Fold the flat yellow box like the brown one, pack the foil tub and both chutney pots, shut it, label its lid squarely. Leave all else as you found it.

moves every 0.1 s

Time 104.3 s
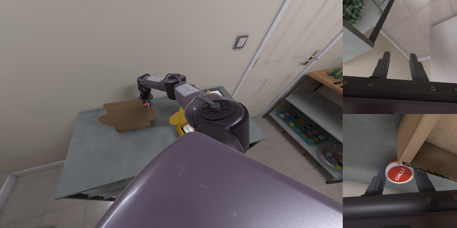C551 R447679413482596521423500436052e507581349 L375652211464587532455513412036e425557125 E442551

hold
R502499498500500500497
hold
R502499499500500500497
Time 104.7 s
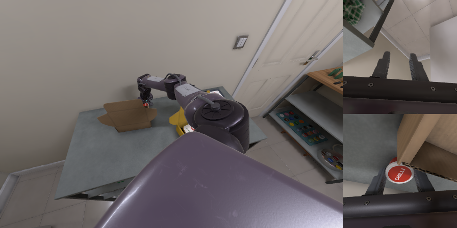C551 R447679413483596521423500436050e507581349 L375652211464587532455513412036e425558125 E442551

hold
hold
R501476498
R501453497
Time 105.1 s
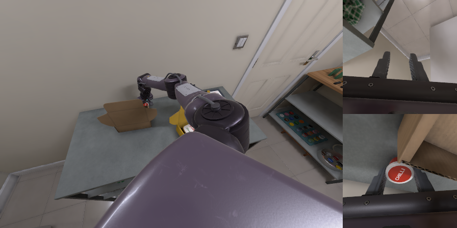C551 R448676413483596521423500436050e510579351 L375652211464588532455513412036e426557125 E442551

R503442497e523473513
R503444495e517474509
R501445493
R499446491
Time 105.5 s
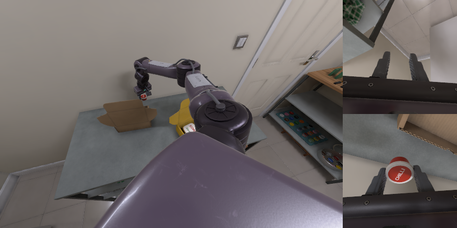C551 R448651411482596521423500436050e520568356 L374652211463587532455513412036e425557125 E442551

R498447488
R498447486
R500447485
R499447483e501476502 L501499499
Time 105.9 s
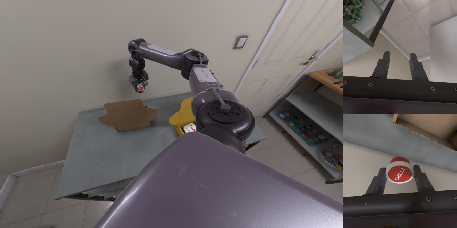C551 R447628406482596521423500436050e524561357 L375652211464587532455513412036e425558125 E442551

R499449481e501470501 Le498501501
R498451479e500465499
R499457472500500500500e504460497
R501462464e508460495
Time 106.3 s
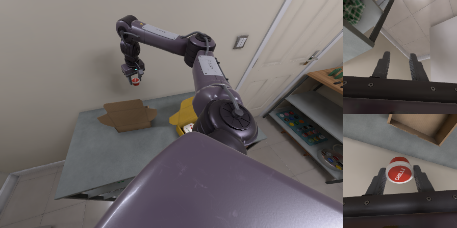C551 R446608396482596521423500436050e527546356 L375652211464587532455513412036e425558125 E442551

R503473455e510468494
R503483452e507478495
R503492467e502488497
Re498495499
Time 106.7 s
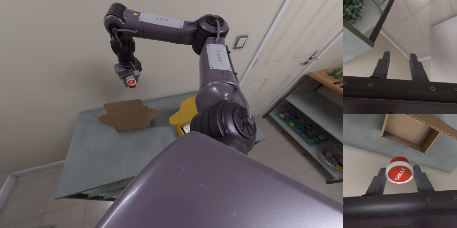C551 R447599379482596522423500436050e532536355 L374652211464587532455513412036e425558126 E442551

hold
hold
hold
hold
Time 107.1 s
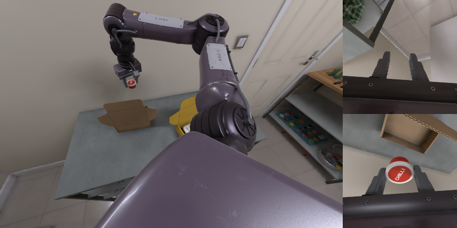C551 R447600379483596521423500436050e532536354 L375652211464588532455513412036e425558125 E442551

R502498498
hold
R501499499
hold
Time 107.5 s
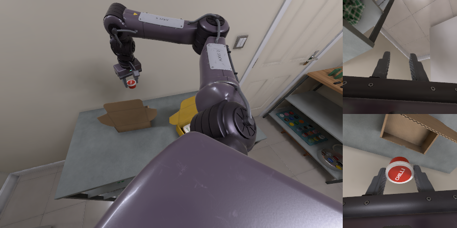C551 R447599379482596521423500436050e532536355 L374652211464587532455513412036e425558125 E442551

hold
hold
B499499499
B496495496
B491488490
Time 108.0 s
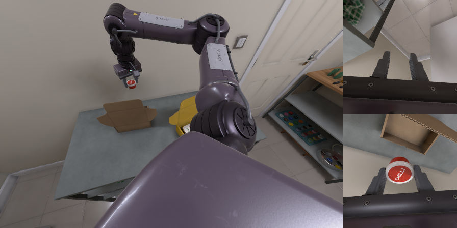C551 R447599379483596521423500436050e533536355 L375653211464588532455514412036e426558126 E442551

B485481485
B480474480
B475468475
B471463470
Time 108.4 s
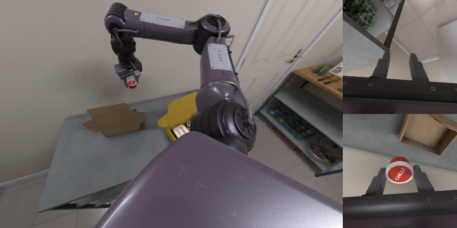C551 R448599379482596521423500436050e534536355 L375652211464587532455514412036e426557125 E442551

R502499500 B467459466
B464456463
B461452461
B459449459
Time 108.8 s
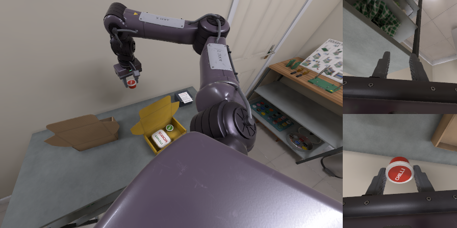C551 R448599379483596521423500436050e533536355 L375653211464587532455514412036e426557125 E442551

B457448457
B456447456
B456447456
B457447456
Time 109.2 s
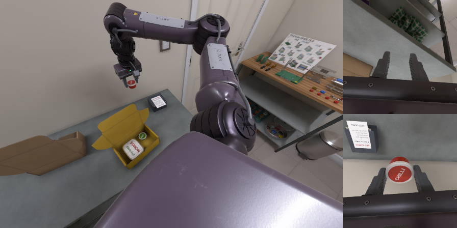C551 R447599379482596521423500436050e532536354 L375652211464587532455513412036e425557125 E442551

B458449457
B460451459
B463453462
B466457465
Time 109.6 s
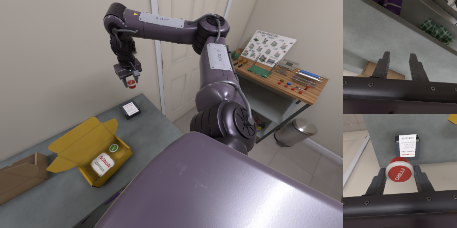C551 R447599379482596521423500436050e531536354 L374652211463587532455513412036e424558125 E442551

B469462469
B473467473
B478472478
B484478482
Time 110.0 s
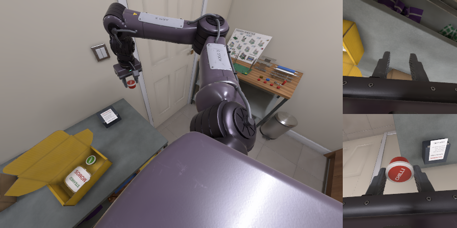C551 R446599379482596521423500436050e530536354 L374652211463587532455513412036e424558125 E442551

B489485488
B493492493
hold
hold
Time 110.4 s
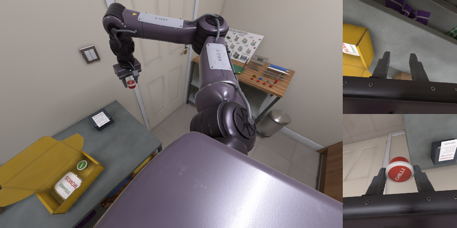C551 R446599379482596521423500436050e530536354 L374652211463587532455513412036e424558125 E442551

hold
hold
hold
hold
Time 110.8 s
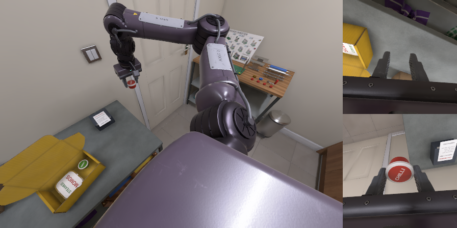C551 R447599379482596521423500436050e532536355 L375652211464587532455513412036e425558125 E442551

hold
hold
hold
hold
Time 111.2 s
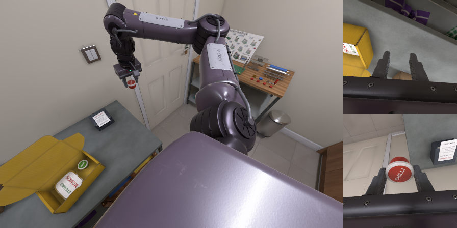C551 R447599379482596521423500436050e532536355 L374652211464587532455513412036e425558125 E442551

E512500
E536501
E569502
E601503
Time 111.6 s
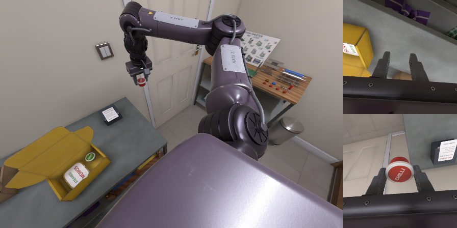C551 R466599385485596523416500446050e547536350 L373652228468587536444513418036e412558136 E449551

E627503
E642503
E646503
E637503
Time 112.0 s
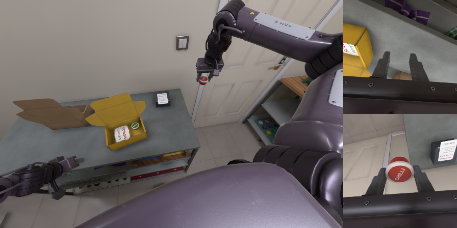C552 R556599379500596528400500501050e604535305 L391652299493587548408513463036e374557201 E483552

E618503
E588502
E552501
hold
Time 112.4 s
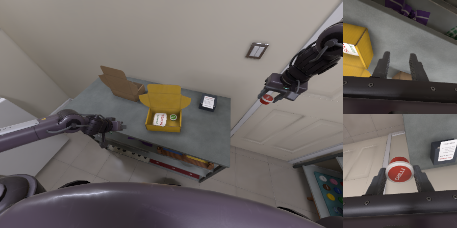C553 R612599342512596525410500543050e625535255 L430652339514587546401513505036e372557258 E508553

hold
hold
hold
hold
hold
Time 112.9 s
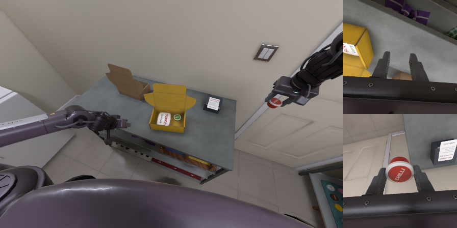C553 R616599339513596525411500546050e626535252 L433652341515587546401513508036e373557262 E509553

R486517502500498500500e497500508
R472534505500496500500e496503513
R466540507500495500500e495508518
R465539507500495500500e493508521
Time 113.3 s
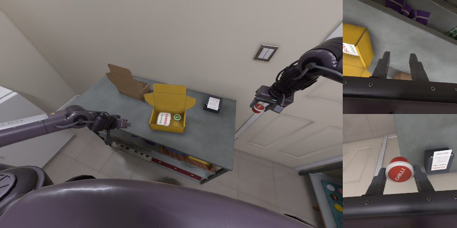C553 R604613342512596525409500541050e625537256 L433652341515587546401513508036e373557262 E509553

R462535506500495500500e491505522
R459531506501494500500
R455527506501494500500
R453523506500495501500
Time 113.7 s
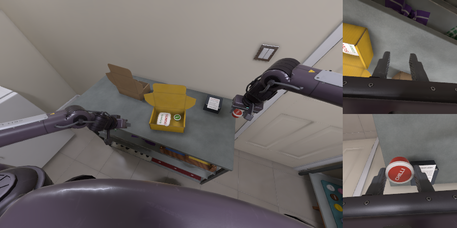C553 R585627345510596526406500533050e620540266 L433652341515587546401513508036e373557262 E509553

R452519507500495501500
R451517507500495500500e475503532
R450516506500495500500e472503532
R451516506500495500500e471506530
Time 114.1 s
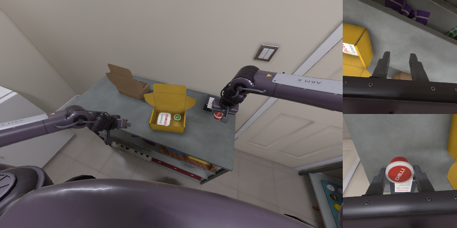C553 R564635348508596526403501526050e610542280 L433652341515587546401513508036e373557261 E509553

R451516507501495501500e468508529
R451516507501495500500
R451515506500494500500
R451515506500495501500
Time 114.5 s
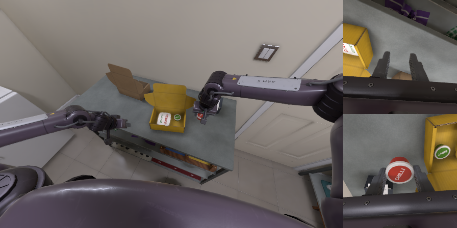C553 R542642352505596527402500518050e595545292 L433652341516587546401513508036e373557261 E509553

R452516506500495501500e460511521
R452516506500495500500e457513519
R452517507501496500500e458522516
R454519507e460531511 Le501502503
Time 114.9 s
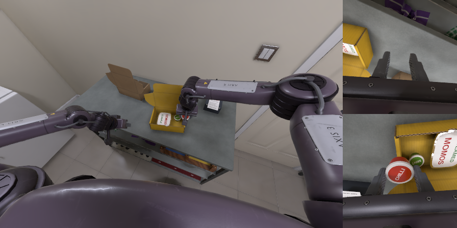C553 R520650355504596527401500512050e578552300 L433652341516587546401513508036e374557261 E509553

R463522508e463530507
R472522508e466521504
R485513505
R496503501
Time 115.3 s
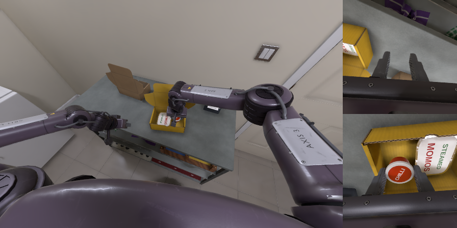C553 R510658358504596527401500512050e565562301 L434652341516587546401513508036e374557261 E509553

hold
hold
hold
R501499499
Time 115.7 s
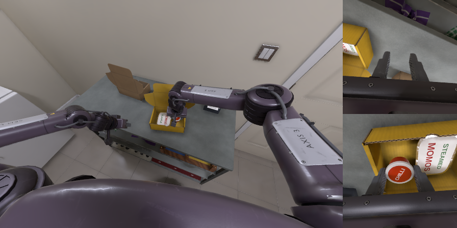C553 R510657358503596527401500512050e565562302 L433652341516587546401513508036e374557261 E509553

R502500499
R503500499
hold
hold
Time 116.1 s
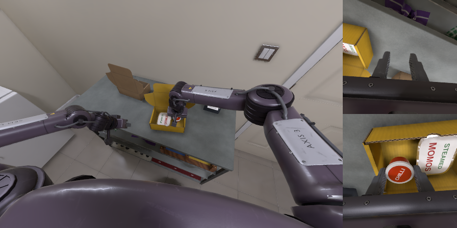C553 R510658358503596527401500512050e565562301 L433652341516587546401513508036e374557261 E509553

hold
R501518499
R502538498
R502542498
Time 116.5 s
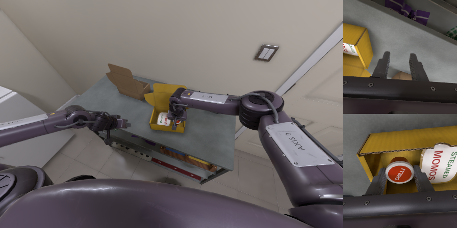C553 R511669358503596527401500512050e564567301 L433652341516587546401513508036e374557261 E509553

R501535499
R500523498
R501512498500500500508e490506499
R501504498
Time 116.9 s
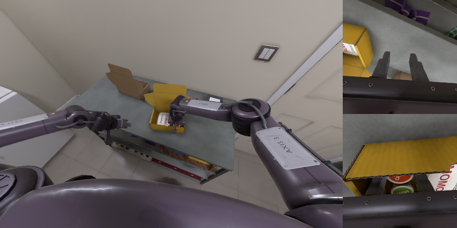C553 R511678358504596527401500512050e560573300 L433652341516587546401513508036e374557261 E509553

R500500499
hold
hold
hold
hold
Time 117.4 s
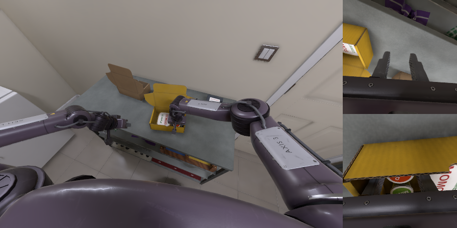C553 R510678358503596527401500512058e559573300 L433652341516587546401513508036e374557261 E509553

hold
R502475498 L504493505501507500500
R504453498 L508488511502514500500
R510448498501498501500e522469504 L510486514503516500500
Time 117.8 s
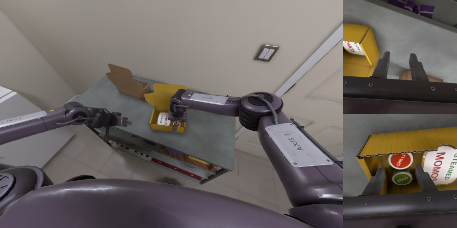C553 R512665358503596527401500511058e564568301 L436649345522587545403513521036e374557262 E509553

R516456497501495501468 L510487514503516500500
R518467497502489501500 L509486514502517500500
R517477497503484502500 L510486513502517500500
R518483497503482503500 L510487513502516500500
